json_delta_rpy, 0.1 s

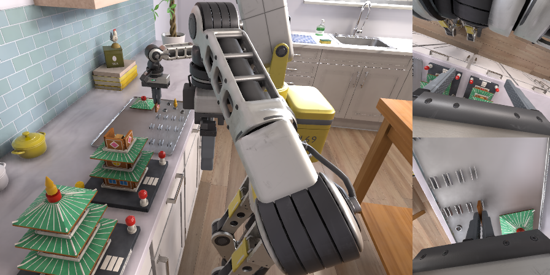R 422 -386 1002, 0 0 -100, 99 -12 0, 6. L 200 259 1233, 0 0 -100, 0 100 0, 110. Base. Camera 206 669 1516, -1 -84 -55, -100 -2 4

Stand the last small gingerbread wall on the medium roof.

{"right": {"position": {"x": 1.6, "y": 16.2, "z": 19.5}, "rotation": {"roll": 0.0, "pitch": 0.0, "yaw": 2.5}}}
